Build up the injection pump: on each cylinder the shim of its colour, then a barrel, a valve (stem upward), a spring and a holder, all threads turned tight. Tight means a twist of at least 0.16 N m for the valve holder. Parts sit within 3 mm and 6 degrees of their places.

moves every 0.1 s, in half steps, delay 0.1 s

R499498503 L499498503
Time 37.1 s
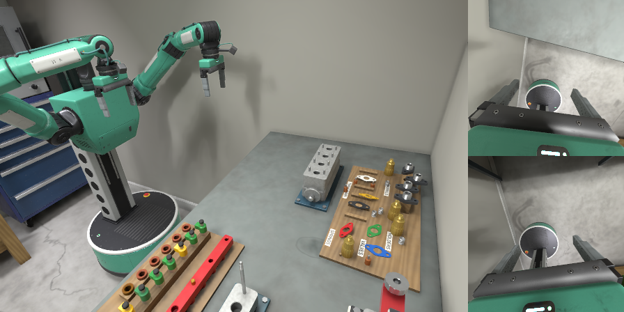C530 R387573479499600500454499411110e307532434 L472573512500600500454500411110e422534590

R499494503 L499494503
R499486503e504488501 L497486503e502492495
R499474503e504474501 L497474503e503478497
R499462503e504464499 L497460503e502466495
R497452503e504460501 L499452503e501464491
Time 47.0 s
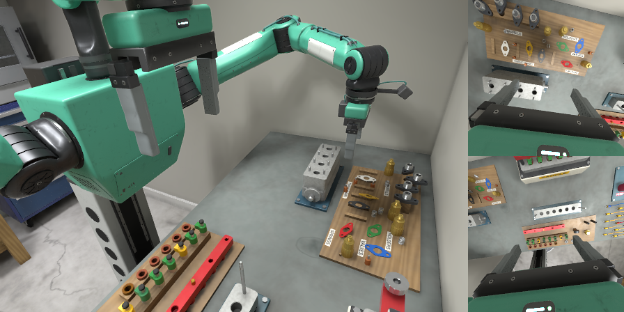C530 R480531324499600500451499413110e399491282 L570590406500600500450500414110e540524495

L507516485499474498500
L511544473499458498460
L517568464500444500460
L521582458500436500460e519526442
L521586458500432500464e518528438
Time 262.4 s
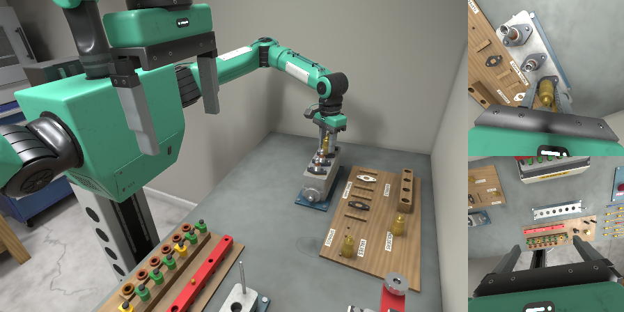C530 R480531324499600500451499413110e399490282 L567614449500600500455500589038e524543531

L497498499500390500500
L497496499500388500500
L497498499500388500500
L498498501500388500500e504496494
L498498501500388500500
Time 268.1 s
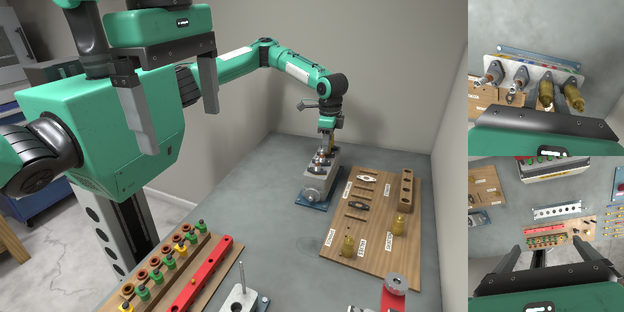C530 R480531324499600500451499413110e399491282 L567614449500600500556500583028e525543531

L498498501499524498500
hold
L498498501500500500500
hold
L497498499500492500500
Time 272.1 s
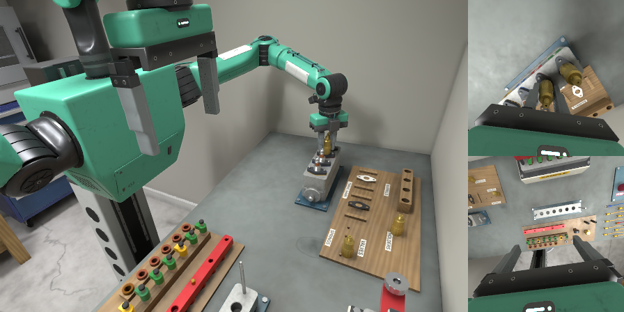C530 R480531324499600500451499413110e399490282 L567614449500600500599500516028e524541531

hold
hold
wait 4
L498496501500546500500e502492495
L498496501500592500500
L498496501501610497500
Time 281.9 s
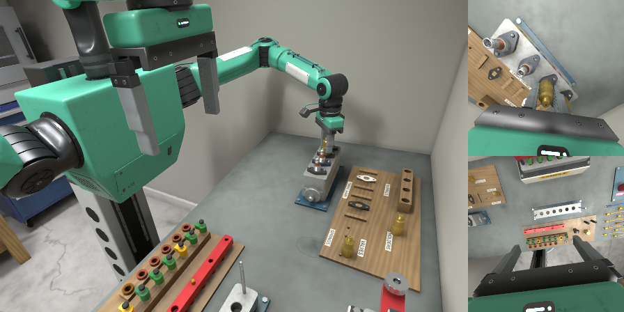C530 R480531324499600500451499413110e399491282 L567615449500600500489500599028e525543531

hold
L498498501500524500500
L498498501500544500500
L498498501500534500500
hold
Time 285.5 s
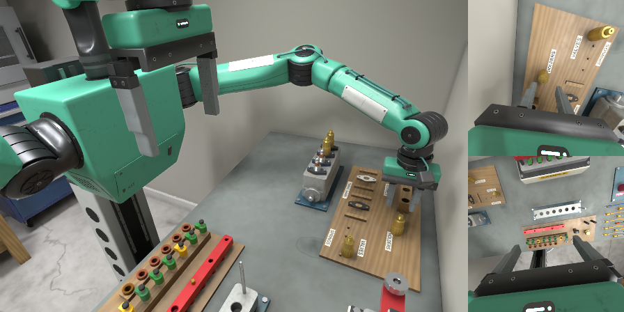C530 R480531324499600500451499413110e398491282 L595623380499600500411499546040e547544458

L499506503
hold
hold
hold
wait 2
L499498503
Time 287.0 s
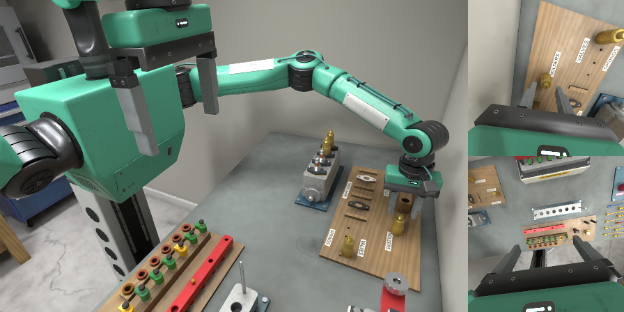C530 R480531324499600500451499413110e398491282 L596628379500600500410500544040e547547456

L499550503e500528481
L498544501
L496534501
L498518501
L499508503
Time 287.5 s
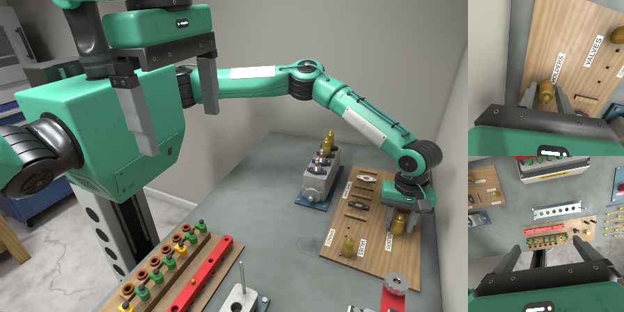C530 R480531324499600500451499413110e398491282 L596640380500600500410500544040e547553454

hold
hold
L498496501500500500480
hold
hold
hold
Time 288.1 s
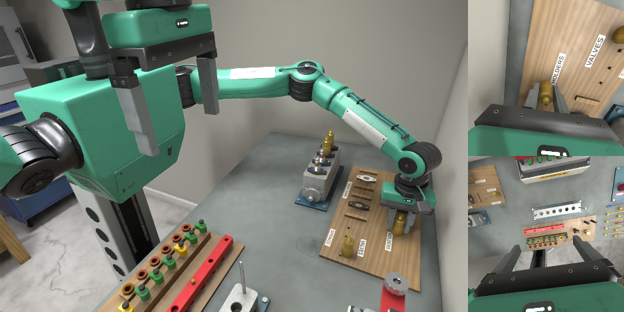C530 R480531324499600500451499413110e398491282 L596641380500600500410500544028e547554454

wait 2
L497488503500496500500
L495478508500488500500
L486468520500470500500
L477462532500450500500e502464535
L473458542500432500500e502460546
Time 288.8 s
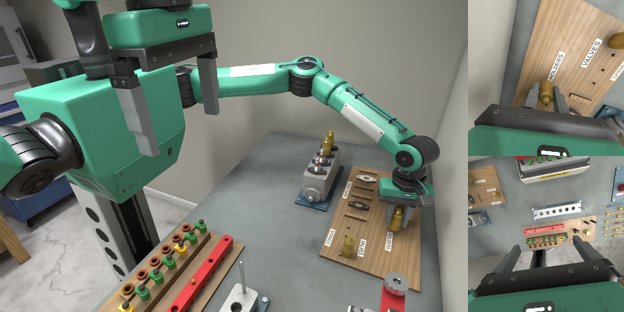C530 R480531324499600500451499413110e398491282 L594637382500600500405500530028e547551457

L471456549500422500500e498456554
L469460550500418500500e496462555
L469460550500416500500e494462553
L467462550500416500500e493466551
L467460550498416501500e491464550
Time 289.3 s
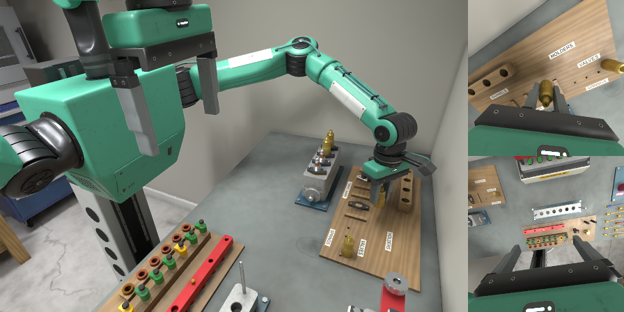C530 R480531324499600500451499413110e398491282 L587626395501600500409501459028e547539472

L466460548498416501500
L466462548501416502500e490488555
L467462550501416502500
L469462550500416500500
L468460548500416500500
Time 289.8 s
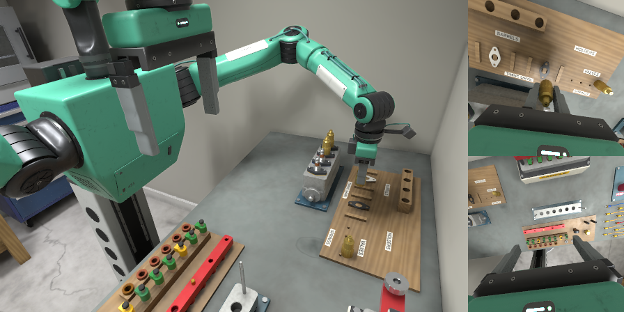C530 R480531324499600500451499413110e398490282 L578616408500600500464500407028e543532488

L466460548500418500500
L466462548500418500500e482498556
L468462548501416502500
L468462548501416502500
L466462548500416500500
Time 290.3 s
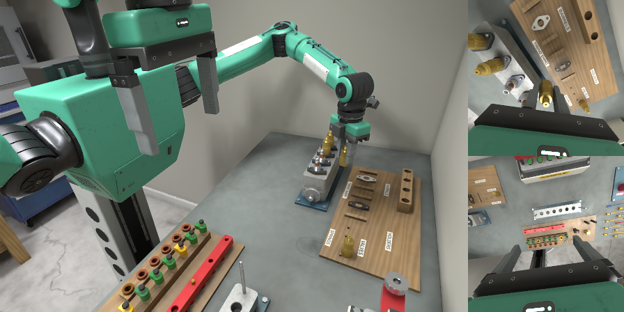C530 R480531324499600500451499413110e398490282 L570606421500600500539500408028e538529504

L466462548500416500500e472488551
L466464548500416500500e473502550
L468470546500420500500e475514549
L471480543498426501500
L478494533501442502500
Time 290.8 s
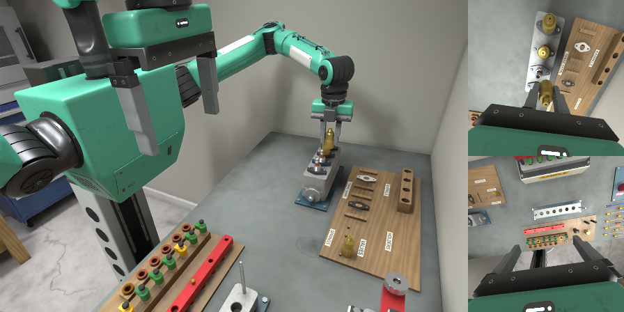C530 R480531324499600500451499413110e399491282 L562598434500600500592500460028e530529519

L485506523501460502500
L491512512500478500500
L495514504
L496510499
hold
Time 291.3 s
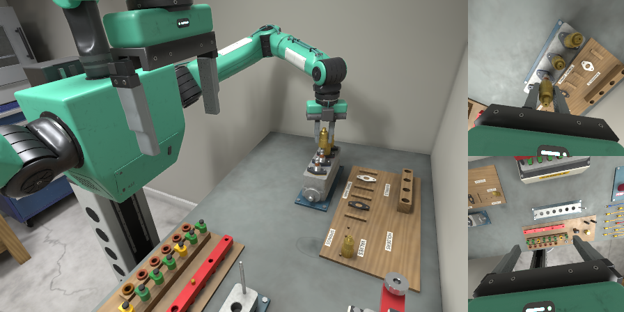C530 R480531324499600500451499413110e399491282 L560601438499600500599501485028e527532525

hold
hold
hold
hold
L497498499
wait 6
L497498499
L497502497
L497506497
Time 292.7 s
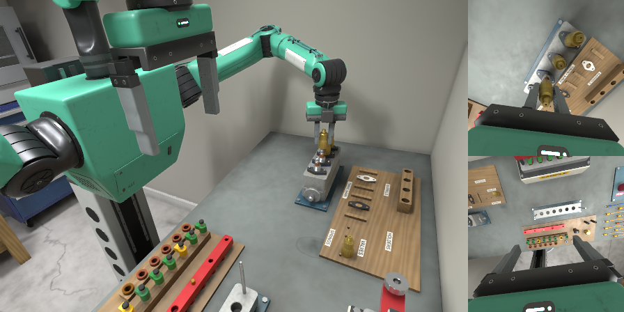C530 R480531324499600500451499413110e399491282 L560601437499600500599501484028e527532525

L497508499
L497508499
L496508499499498498500
L496508501
L498508501500500500500
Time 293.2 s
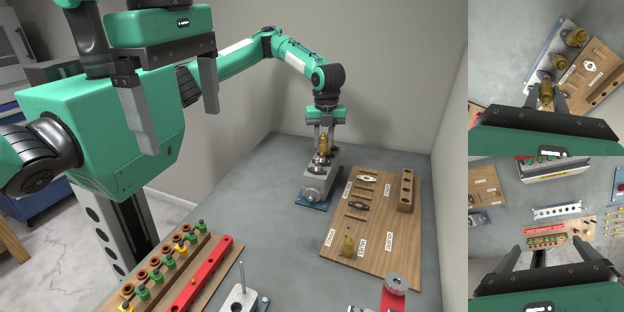C530 R480531324499600500451499413110e399491282 L560604437500600499599500485028e528533524

L498508501
L497510499
L497508499
L497508499
L498508501
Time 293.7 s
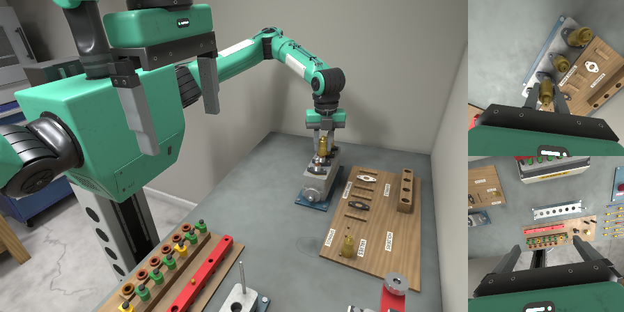C530 R480531324499600500451499413110e399491282 L560607437499600500599500485028e528534524

L498508501
L498508501
L497508499
L497508499
L498508501e504496492
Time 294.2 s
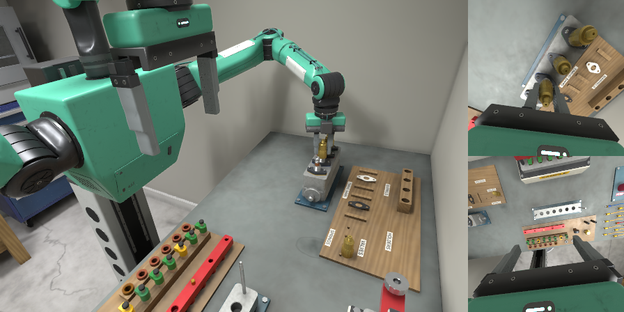C530 R480531324499600500451499413110e399491282 L560610437500600500599500485028e529535523

L498508501
L496508499
L496506499
hold
hold
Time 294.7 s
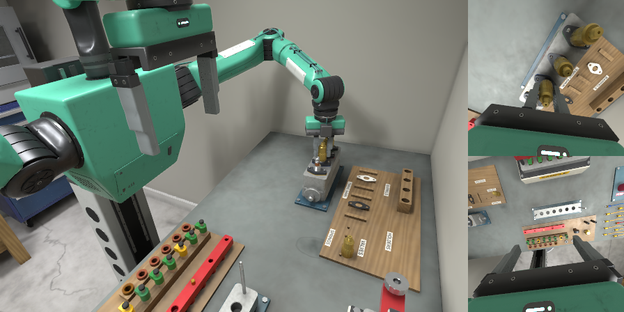C530 R480531324499600500451499413110e399491282 L560613437500600500599500485028e529535523

L498500501500544500500
L498500501500588500500
L498500501500606500500e503502497
L498500501500608500500
L498500501499610498500
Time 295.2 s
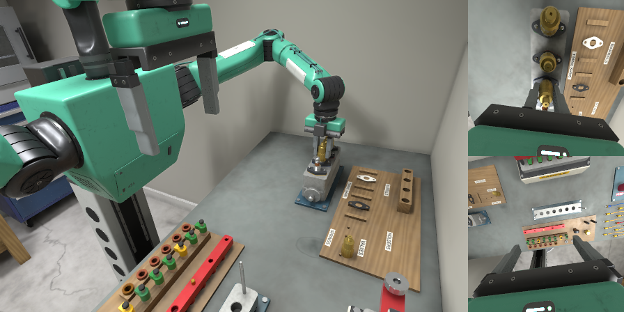C530 R480531324499600500451499413110e399491282 L560613437499600500572500431028e529536523

L498500501499608498500e501500497
L498500501499608498500
L498498501499608498500
L498498501500608500500e503504497
L498498501500608500500
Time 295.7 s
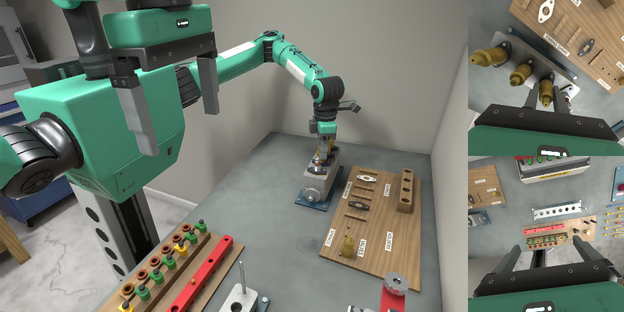C530 R480531324499600500451499413110e399491282 L560613437500600500481500402028e529537523

L498498501499608498500
L498498501499610498500e502500495
L498498501500610500500
L498498501500608500500
L498498501499608498500e503506497
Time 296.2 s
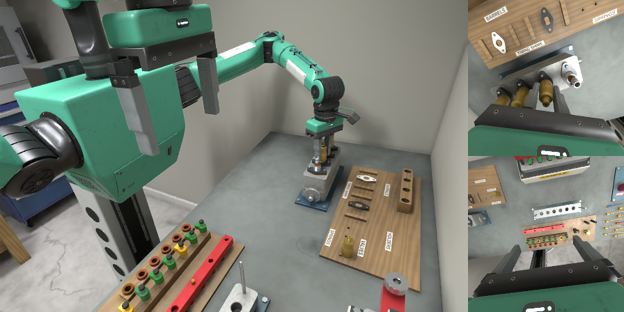C530 R480531324499600500451499413110e399491282 L560613437499600500407499463028e529537523

L498498501499608498500
L498500501500608500500e503502497
L498500501502608499500
L498500501501608497500e502498495
L498498501499610498500
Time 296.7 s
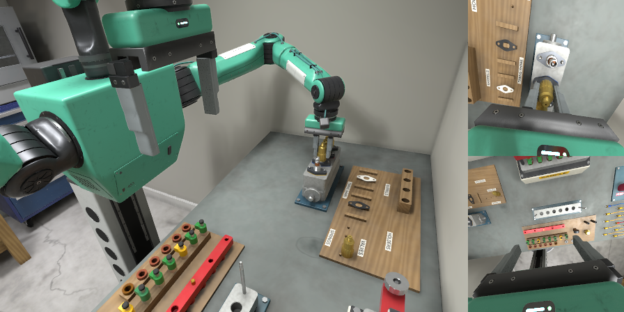C530 R480531324499600500451499413110e399491282 L560613437499600500418500557028e530539524

L498498501499610498500
L498498501499608498500e502500495
L498498501500608500500
L498498501500608500500
L498498501499608498500e502506499
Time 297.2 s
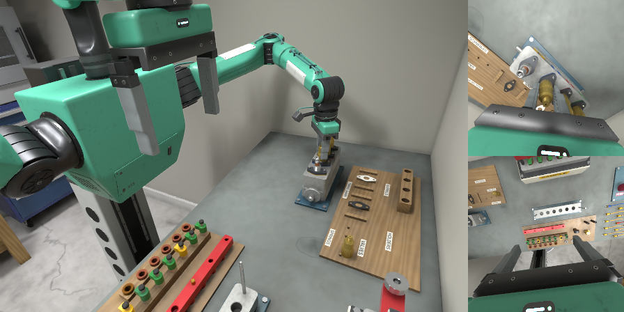C530 R480531324499600500451499413110e399491282 L560613437499600500504500600028e529539524

L497498499499608498500
L497498499500608500500e503500497
L497500499500602500510
L497500499500564500509
L498498501500516500500
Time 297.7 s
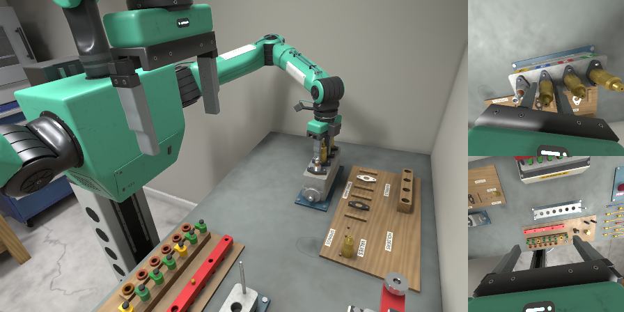C530 R480531324499600500451499413110e399490282 L560613437500600500583500555038e530540524

L498496501498458501500e501492496
L498498501498414501500
L498498501500392500500
L497498499502388499500e503496497
L497498499500388500500
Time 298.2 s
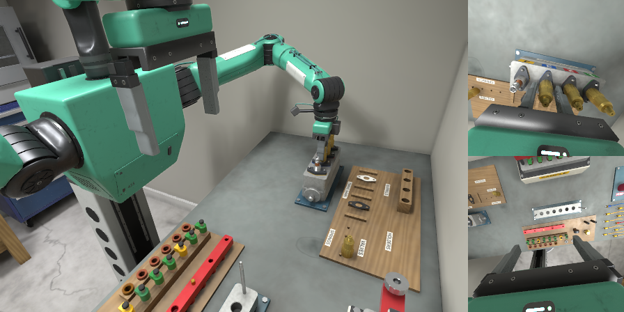C530 R480531324499600500451499413110e399491282 L560613437499600499539501592037e529540524

L497498499500388500500e502494495
L496498501500388500500
L498496501500390500500
L498498501500388500500e502494495
L498498501500388500500
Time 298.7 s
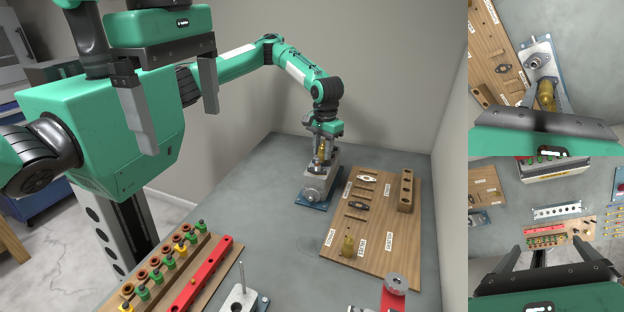C530 R480531324499600500451499413110e399491282 L560613437500600499441500581037e529539524

L497498499500388500500
L497498499501388502500e504498494
L497498499501390502500
L498498501500390500500e502494495
L496498501500388500500
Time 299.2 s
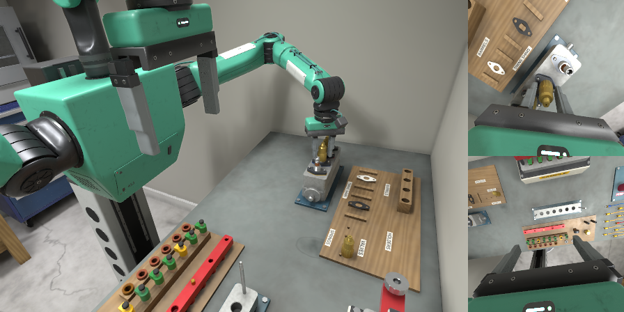C530 R480531324499600500451499413110e399490282 L560613437499600500400499491037e530538524

L497498499500388500500e502492495
L497498499500388500500
L498498501500388500500
L496498501500388500500e501498497
L498498501500388500500
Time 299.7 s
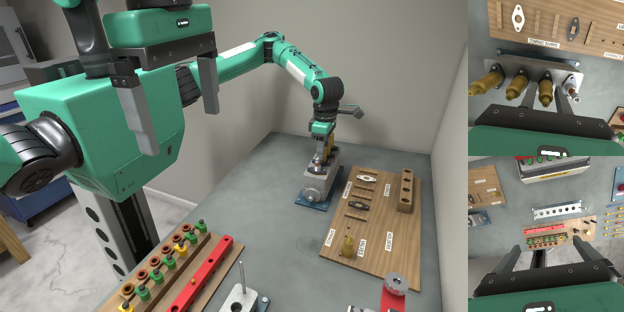C530 R480531324499600500451499413110e399490282 L560613437500600500456500410037e529538524

L497496499500388500500e502494495
L498498501500388500500
L498498501500390500500e502494495
L498498501498388501500
L497498499498388501500e502490493
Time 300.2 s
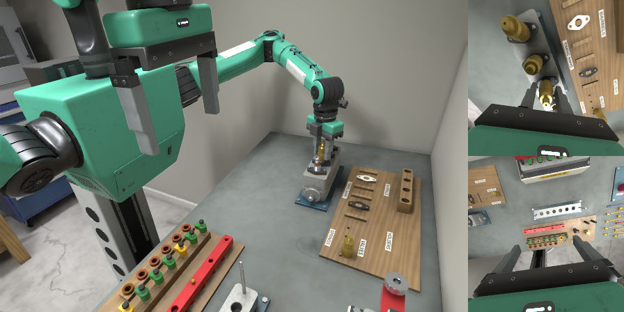C530 R480531324499600500451499413110e399490282 L560613437500600500554500416037e529536523

L496498499500388500500
L497496499500388500500
L498498501500396500500e502496495
L498500501500434500500
L498498501
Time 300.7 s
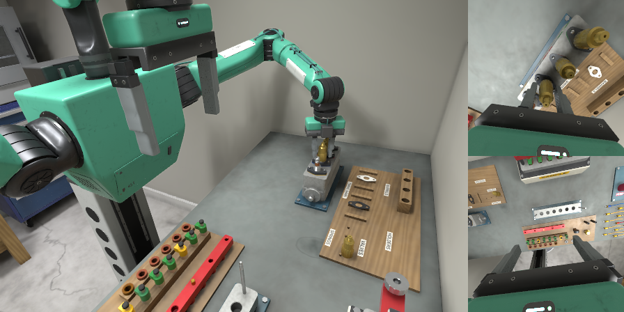C530 R480531324499600500451499413110e399491282 L560613437500600500600500498037e529535523

hold
L498496501500500500482
hold
L497498499
hold
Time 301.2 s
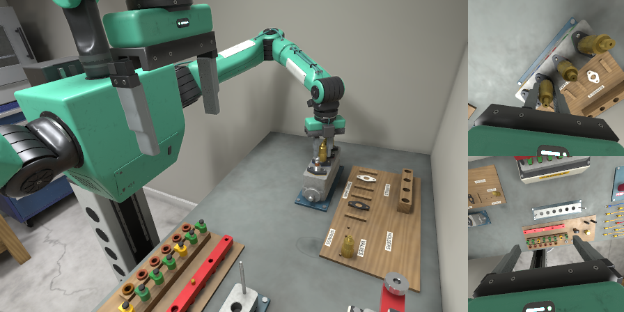C530 R480531324499600500451499413110e399490282 L560613437499600500600501502029e529535523

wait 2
L497498499500546500500
L497498499499592498500
L497498499499610498500e502504499
L497498499500610500500
L497498499500612500500e503502497
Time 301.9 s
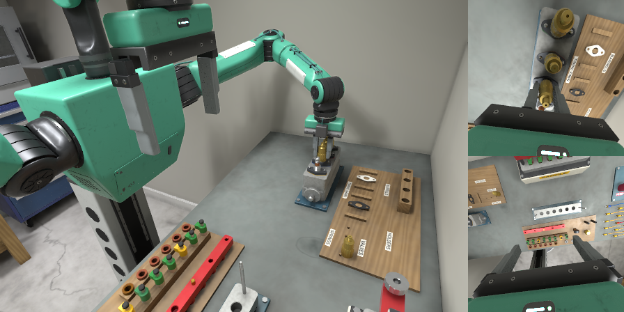C530 R480531324499600500451499413110e399490282 L560613437500600500582500443029e529536523

L497498499500612500500
L497498499499612498500e501500497
L497498499499612498500
L496498499500612500500
L496498501500612500500e501500497
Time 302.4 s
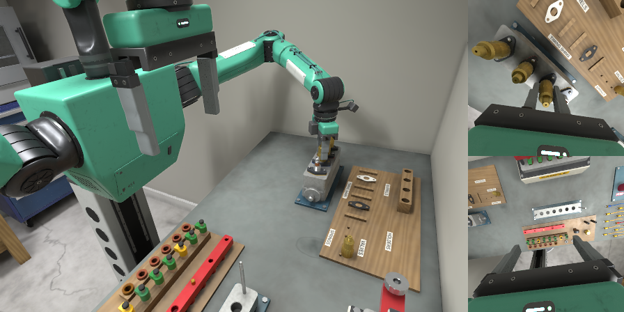C530 R480531324499600500451499413110e399491282 L560613437500600500493500400029e530537523

L496498501498612501500
L497498499500612500500
L497498499500610500500e503502497
L497498499500612500500
L497498499500612500500
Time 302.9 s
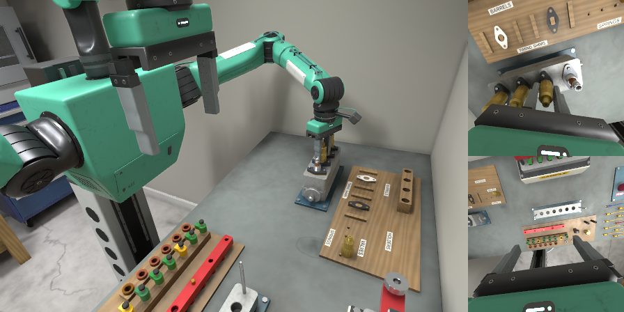C530 R480531324499600500451499413110e399491282 L560613437500600500411499454029e529538523

L498498501500612500500e503504497
L498498501500612500500
L498498501499612498500e501498497
L498498501499612498500
L498498501500612500500
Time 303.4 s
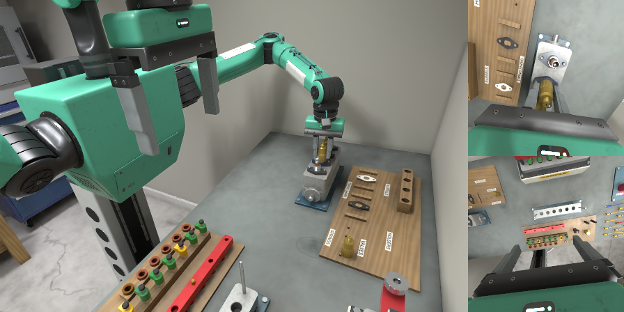C530 R480531324499600500451499413110e399491282 L560613437500600499415500553029e529538524

L498498501500612500500e503504497
L498498501499612498500
L498498501499610498500e502498495
L498498501502612499500
L497498499502612499500
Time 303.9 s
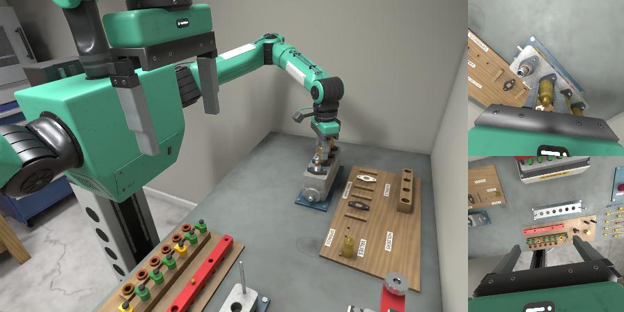C530 R480531324499600500451499413110e399491282 L560613437499600499501501600029e529539524

L497498499499612498500e502504499
L498498501498612501500
L498498501500604500510e501498497
L498498501500566500509
L497498499500526500500
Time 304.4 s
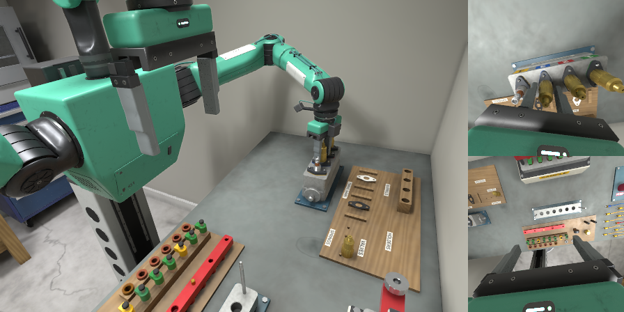C530 R480531324499600500451499413110e399491282 L560614437500600500583500555038e530540524

hold
L498498501499492498500
L498498501499454498500
L497498499500412500500
L497498499500392500500e504496494
